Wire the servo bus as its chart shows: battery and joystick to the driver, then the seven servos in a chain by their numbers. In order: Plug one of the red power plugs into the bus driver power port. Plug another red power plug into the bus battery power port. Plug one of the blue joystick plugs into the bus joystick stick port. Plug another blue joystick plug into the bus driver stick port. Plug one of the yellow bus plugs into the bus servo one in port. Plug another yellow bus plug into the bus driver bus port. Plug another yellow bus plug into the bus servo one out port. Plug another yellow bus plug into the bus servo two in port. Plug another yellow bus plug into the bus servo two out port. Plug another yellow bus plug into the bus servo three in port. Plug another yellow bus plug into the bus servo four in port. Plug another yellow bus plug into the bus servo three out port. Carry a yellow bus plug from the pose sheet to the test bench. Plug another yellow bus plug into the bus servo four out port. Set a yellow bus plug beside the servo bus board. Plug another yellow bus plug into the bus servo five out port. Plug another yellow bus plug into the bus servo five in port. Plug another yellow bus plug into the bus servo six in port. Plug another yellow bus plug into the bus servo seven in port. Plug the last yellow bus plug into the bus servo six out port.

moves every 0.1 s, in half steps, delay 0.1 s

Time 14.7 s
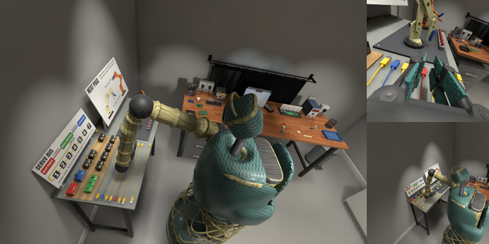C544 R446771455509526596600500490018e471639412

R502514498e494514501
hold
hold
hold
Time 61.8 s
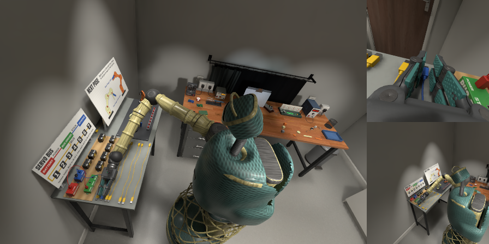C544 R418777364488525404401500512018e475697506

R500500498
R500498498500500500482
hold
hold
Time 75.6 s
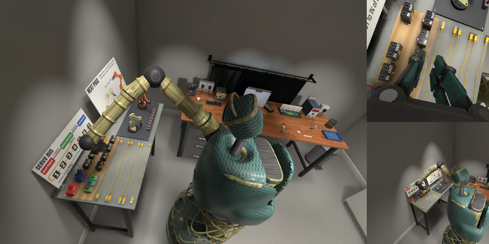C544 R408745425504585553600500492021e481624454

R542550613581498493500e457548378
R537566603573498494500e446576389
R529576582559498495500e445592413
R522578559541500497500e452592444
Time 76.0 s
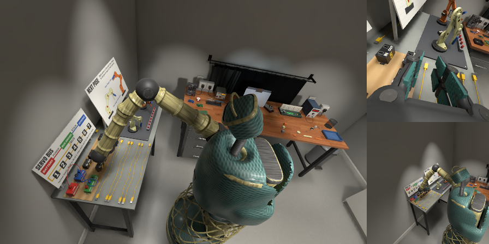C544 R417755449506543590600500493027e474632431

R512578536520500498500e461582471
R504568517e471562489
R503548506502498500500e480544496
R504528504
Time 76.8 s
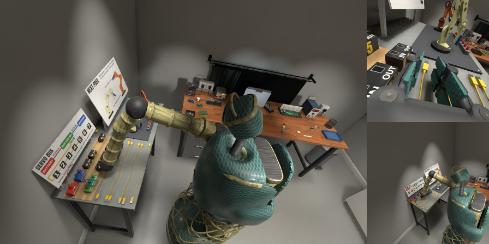C544 R420775458506526596600500494027e464652423

R501498506
R500498514
R502500522
R503500527
R504506523
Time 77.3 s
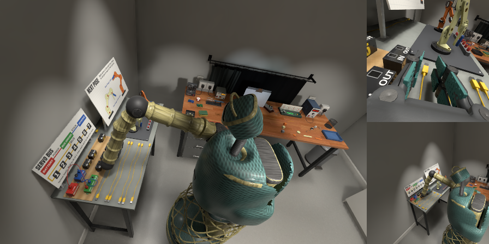C544 R420775461506526596600500494027e464652425

R502510514
R501512508
R500508504
hold
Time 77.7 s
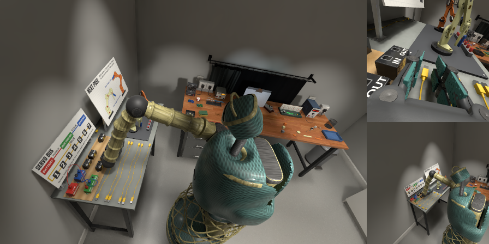C544 R420777465506526596600500494027e463653426

R500502500
R500502500500500500473
hold
hold
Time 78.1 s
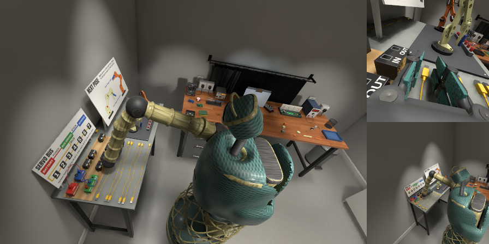C544 R420777465506526597600500494026e463653426

hold
hold
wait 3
R502486500e505488511
R500468498e511472513
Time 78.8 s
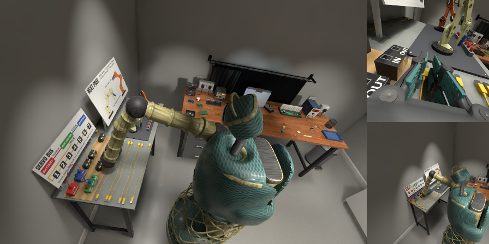C544 R420777465506525597600500494013e463653426

R501436494496502500500e525442513
R502410486490502501500e540414517
R502394464476502501500e558390537
R504392442462502502500e572380560
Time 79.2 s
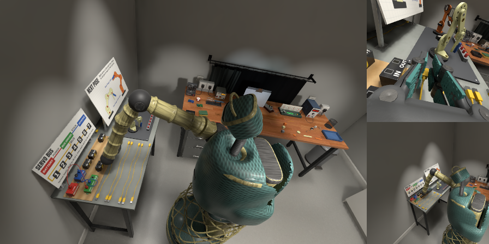C544 R420765464506529595600500494013e468642429

R504398424449502504500e579388581
R502412412441502505500e578408597
R494440407437502503500e559444601
R480466405437502503500e535480599
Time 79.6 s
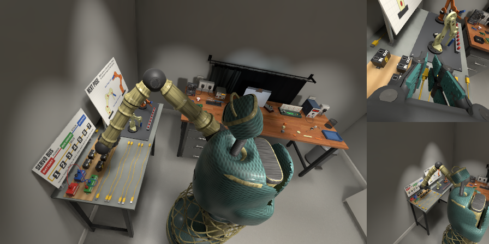C544 R421743448505560580600501493013e484618445

R448488404437502503500e508516591
R420500405435502505500e484544585
R401506414435502505500e471564583
R391508431435502507500e467580583
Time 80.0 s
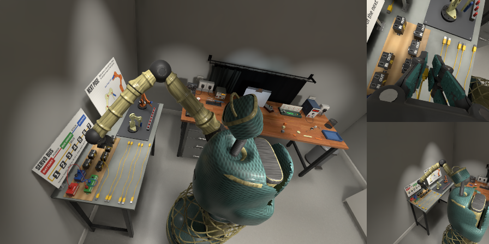C544 R412739428504589545600499492013e487620463

R386520455435502507500e466596589
R386534475435502507500e464612589
R394554490441502507500e465620579
R412572496451502509500
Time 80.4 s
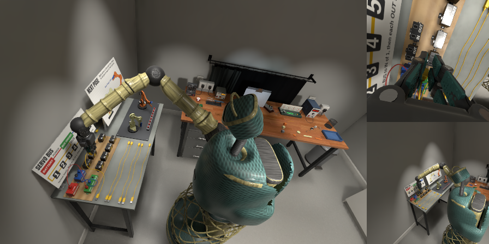C544 R389742417502600500600498492013e479639479

R444578498467502506500
R472574497481500504500
R490554497
R498534500
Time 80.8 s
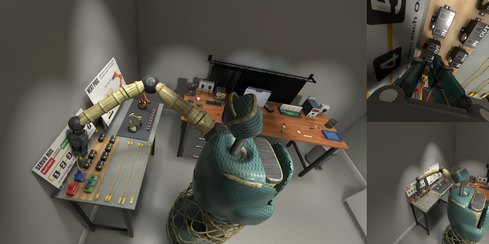C544 R375757416499597475600499492013e473659487

R500518500
hold
hold
hold
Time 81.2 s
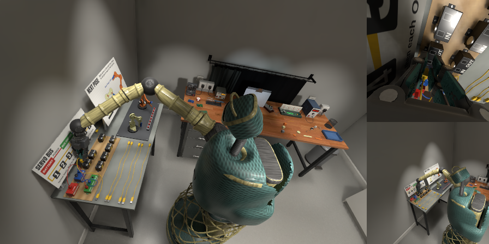C544 R375761416498597474600500492013e472661487

R502502500
R504506500
R506508499500502500500
R506510499
R506510501
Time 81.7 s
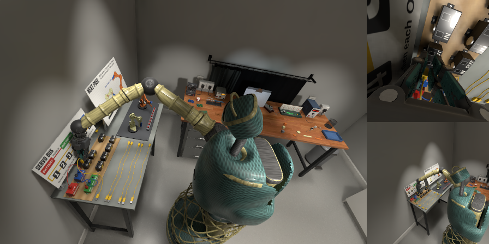C544 R376763416498597474600500491013e472661487

R504510500
R504508498
R504510498
R502510498
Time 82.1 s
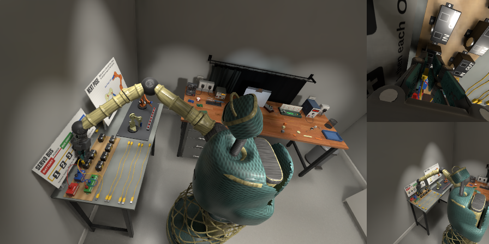C544 R376765416498597474600500491013e472662488

R500512498e498510502
R500512498e498510502
R500514500e498508500
R500520498502500500500e496508498
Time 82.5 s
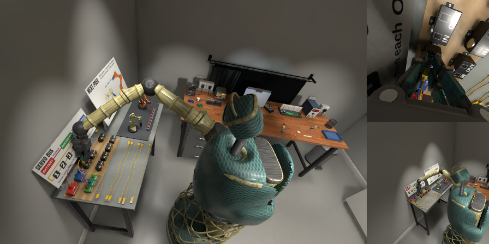C544 R377766416497596474600500491013e472663488

R500520498
R502520500
R500524500
R500528498
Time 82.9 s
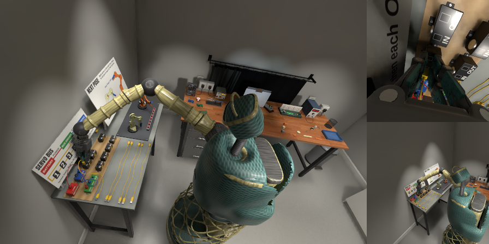C544 R377768416497596473600501490013e471664489

R500526498
R500500500502500500500
hold
hold
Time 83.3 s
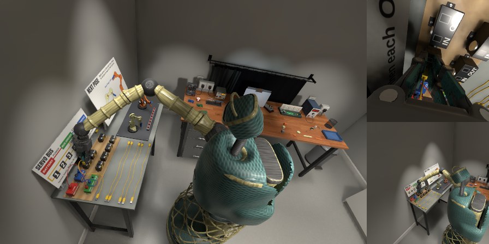C544 R377769416497596473600500491013e471665489

R500502498
hold
hold
R500502498502502498500
R500504498
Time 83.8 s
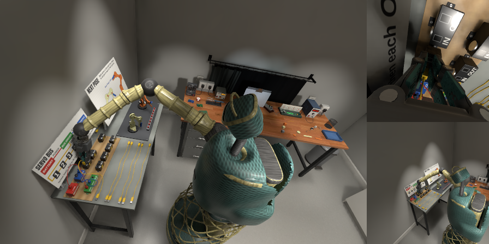C544 R377769416497596474600500491013e471664488

R500504498502500500500
hold
hold
R500506498
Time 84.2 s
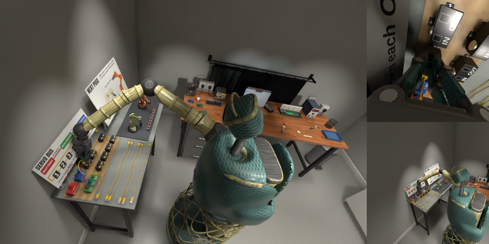C544 R377769416497597475600500490013e471664488

R500510498
R500514498
R500518498
R500522498
R500526498
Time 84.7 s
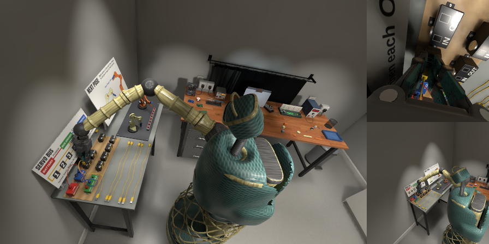C544 R377769416497596474600501490013e471664488

hold
R500528498
hold
R498504498502500498500
hold
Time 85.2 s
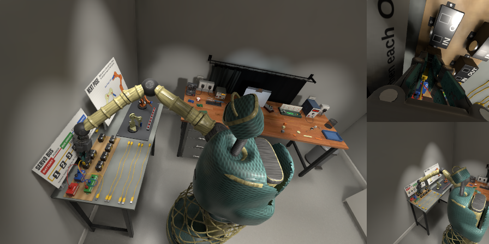C544 R377769416497596473600501490013e471665489

hold
hold
R498504498
hold
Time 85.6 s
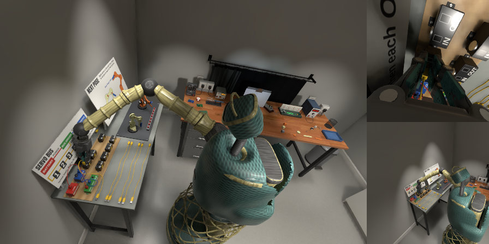C544 R377769416497596473600500491013e471665488

R498500500
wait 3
R500500500500500500500
hold
hold
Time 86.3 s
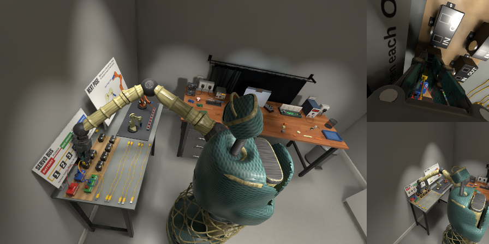C544 R377769416498596473600500491013e471664488

hold
R500500500500500500510
R500500500500500500508
hold
hold
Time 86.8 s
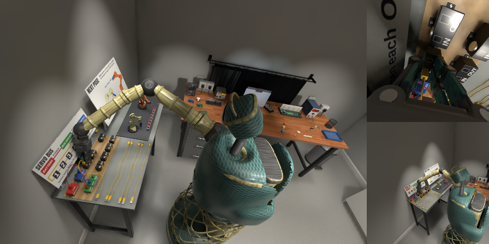C544 R377769416498596473600500491021e471665489

R500498498
R500482500504502500500
R502460502
R504422500504504500500
R508392501504508498500e526436501
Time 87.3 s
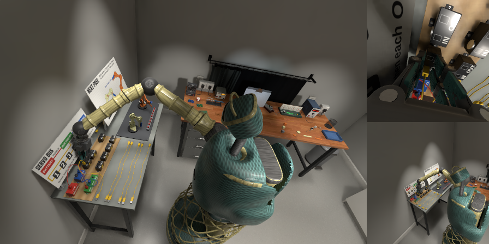C544 R376765417497597475599500490021e472661488

R517398490512524497500e525420479
R529432475521542494500e518412446
R539468456527556489500e506412408
R544488447532564485500e497424385
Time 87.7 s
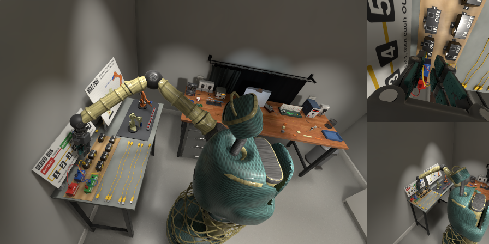C544 R380746415495598483596500473021e477645483

R546498445532568481500
R548500447529568477500
R548500447525568475500
R548502445521570472506
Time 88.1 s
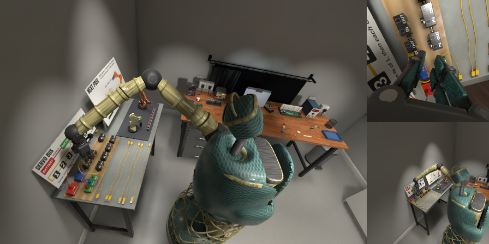C544 R390744404505600505572500430021e476632459

R549502443518570468500e478516423
R549502443514568465500e478526443
R549502443510568465500e478530461
R549500441504570464500
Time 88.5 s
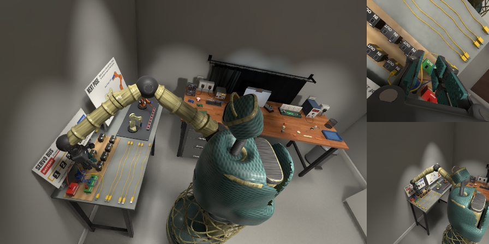C544 R401744392531595509528500404027e473633442

R549500441498570464500
R547500443494570463500
R538500452490570465500
R528500463486570466500
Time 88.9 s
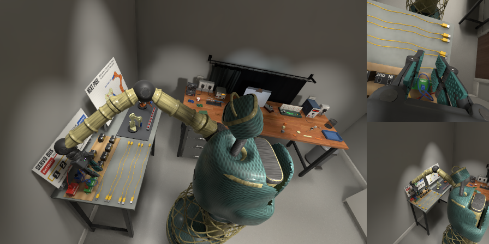C544 R411744380553584488478500403027e470638441

R517498478481570468500
R505498491477570469500
R498498496475570473500e511526614
R498500498470570477500
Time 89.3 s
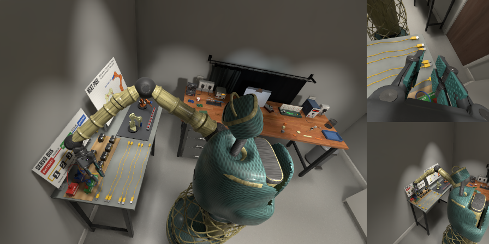C544 R415744374555567450433500426027e470641455

R498510500468570482500
R496526500467572486500
R494548497467570490500
R494568499466568494500e521622637
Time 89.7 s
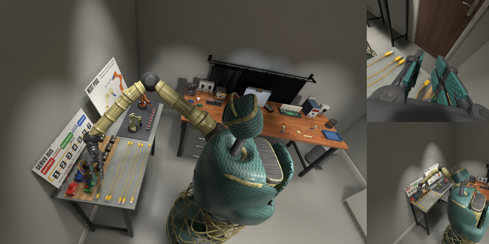C544 R414746373529546416405500468027e474649481

R496580502472558497500e517640617
R498582500480542500500e514644590
R501580494488524501500e503620549
R501578490e492590515
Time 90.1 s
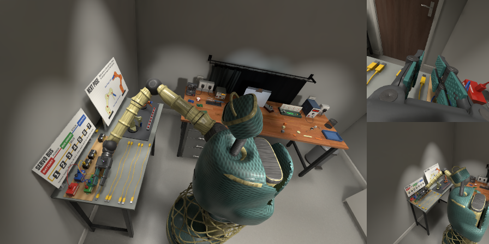C544 R413761372493527404400500507027e477675504

R499562492498504500500e490558499
R501540494e494540499
R500520496e496520498
hold
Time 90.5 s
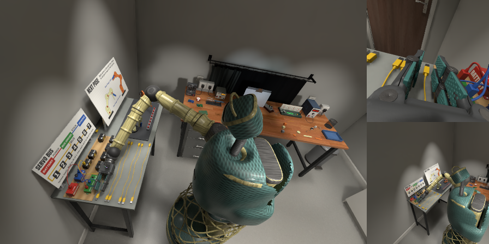C544 R413774371489524404401501512027e475689505

hold
hold
R498500496
R497500488502500500500
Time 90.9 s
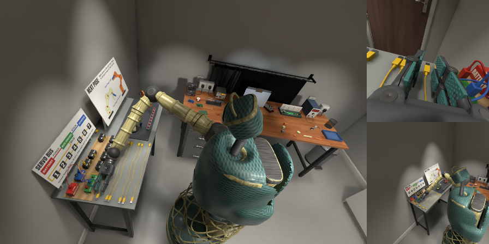C544 R413774371488524404401501512027e475690505

R494500479
R491500473502500500500
R493506477502502500500
R498512484
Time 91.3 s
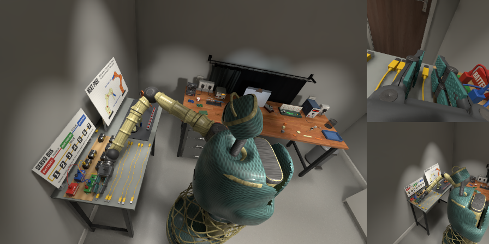C544 R412775367488525404401500512027e473690502

R499512492
R498506496
R500504498
R500504500502500500473
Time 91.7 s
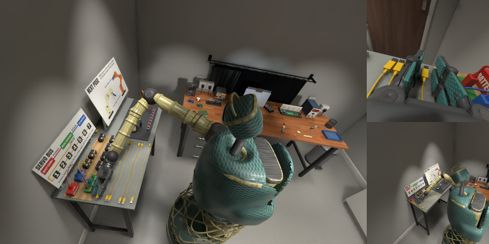C544 R411777365488526404401500513027e472692500

hold
R500504500500500500500
hold
hold
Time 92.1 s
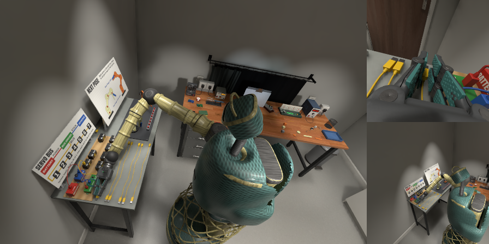C544 R411777365487526404401500513013e472692500

hold
R500484498
R500462500502498500500
R502428504506494499500
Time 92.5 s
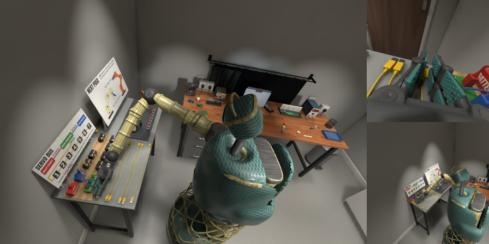C544 R411776365487526404401500513013e472691501

R505404507512488499500
R507404511522478500500e509350453
R508418515530468499500e511352437
R508428519536464500500e514366431
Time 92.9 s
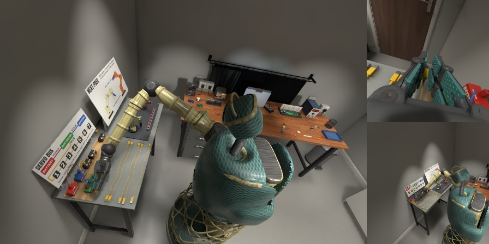C544 R412759366496534406400499504013e474668496

R511432525542458505500e516362409
R515434532549450510500e521356382
R514440536555444514500
R512460540562438523500
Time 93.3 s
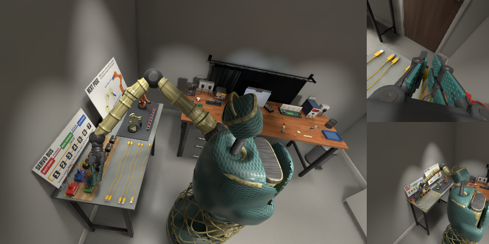C544 R415744372520560422403498474013e478640479

R505482547563432533500
R490496555560430541500
R475500558555430548500
R462500556548430558500e543438402
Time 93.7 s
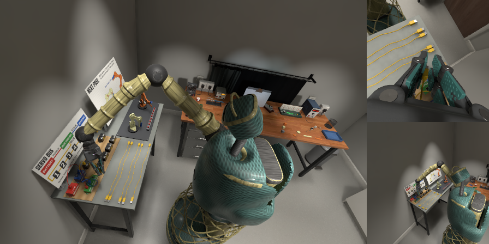C544 R415739383528590467427498432013e484619451

R452498549539428563500e547442423
R448498536529428562500e544452445
R445498524520428555500e533468474
R446500516508428539500
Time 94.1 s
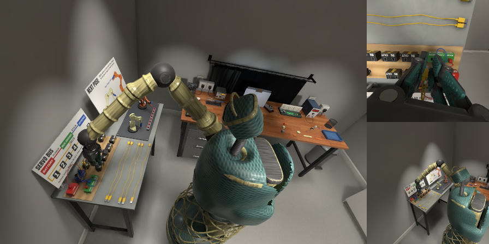C544 R406739393493600501471499404013e493608435

R451500511502428522500
R463502510499428510500
R477500504498428504500
R490500499498430502500
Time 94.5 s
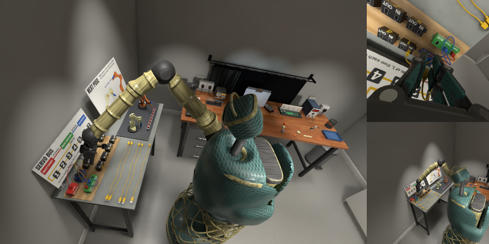C544 R395739395475597494524500403013e491610447

R498500498500430500500
R500502498500430500500e477566600
R500506500498428500500
R502522500498428500500
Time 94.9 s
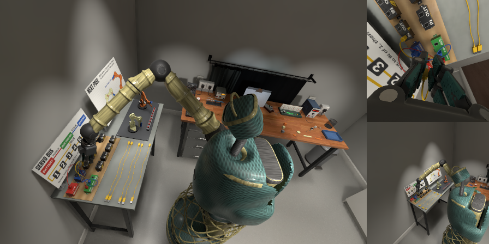C544 R394739395481597482570501428013e486622469

R502540498498430500500
R502562496500436500500
R500576498500446500500
R502580498498464500500e468572515
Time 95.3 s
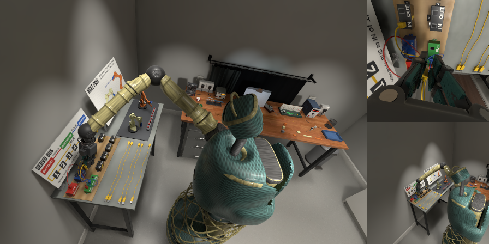C544 R394747395492597475596500472013e479639481

R502572498498480500500e475556507
R502552500500492502500e484532500
R502532498
R502514498
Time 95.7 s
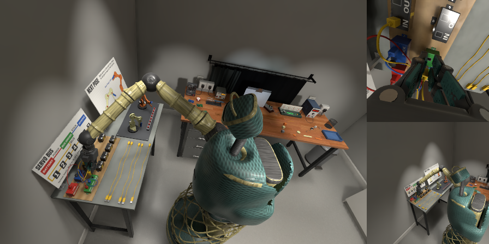C544 R394762395497596473600500490013e474651483

hold
hold
R500500500
R502502500
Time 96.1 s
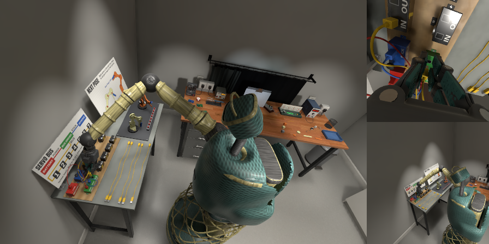C544 R395764395497596474600501490013e473652483

R502506498
R504510498502500498500
R504510500
R504510498
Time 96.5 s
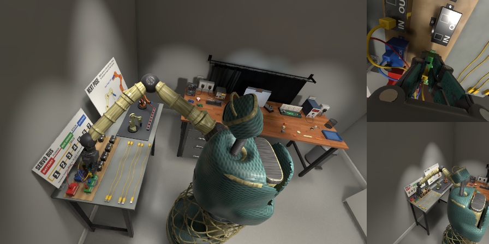C544 R395766395498597474600500490013e473652482

R504510498500498500500
R504510498
R502510500
R500510500
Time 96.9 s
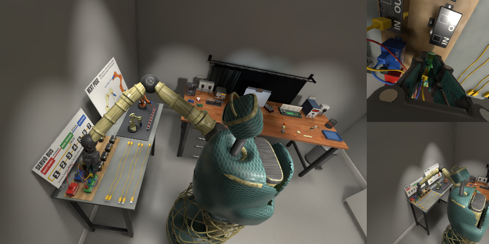C544 R396768395498597474600500491013e472653482

R500510500
R500510498
R500514498
R500516498
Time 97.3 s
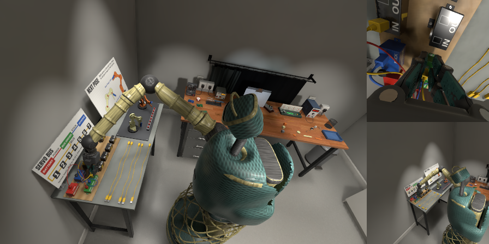C544 R396770395498597474600500491013e472654482

R502516498
R502518498
R500522498
R500526498
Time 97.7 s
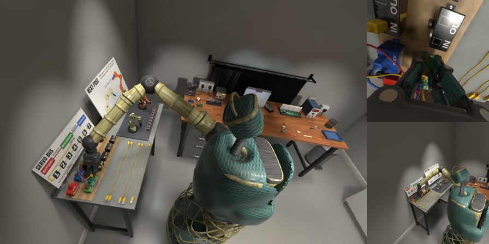C544 R396771395497596474600500491013e472655482

R500522498
R500500498
hold
hold
